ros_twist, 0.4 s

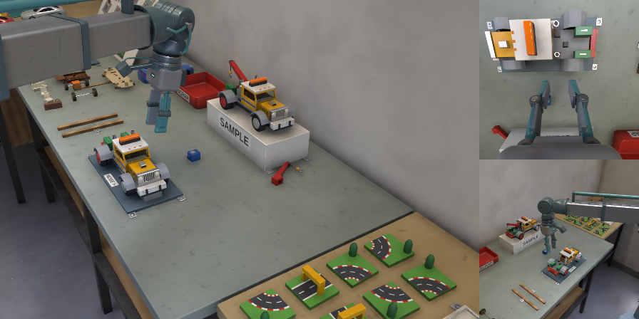R 532 -489 101, -7 23 -97, 95 30 0, 34. Base. Camera -474 -401 620, 82 -23 -53, -26 -96 1

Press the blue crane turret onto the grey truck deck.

twist: {linear: {x: -0.027, y: -0.130, z: -0.104}, angular: {x: -0.38, y: -0.10, z: 0.02}}
gripper: {position: 0.034}
cmd_vel: {linear: {x: 0.000, y: 0.000}, angular: {z: 0.000}}
